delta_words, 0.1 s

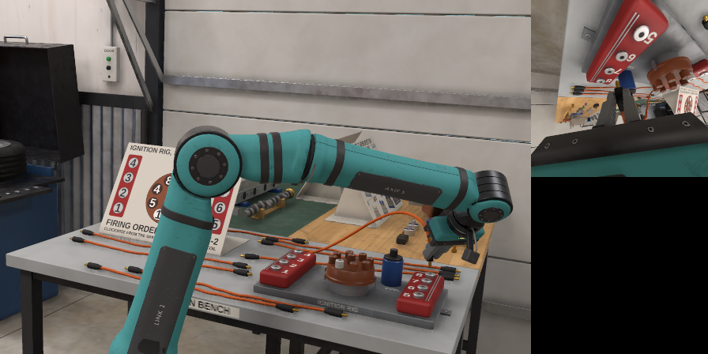R 393 401 1319, -24 73 64, -94 -1 -33, 14. Base. Camera 539, 1 18 98, 100 -5 0

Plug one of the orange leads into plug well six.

R left 14 down 28 near 19 tipaway 10 cw 7 tipleft 2 close 14
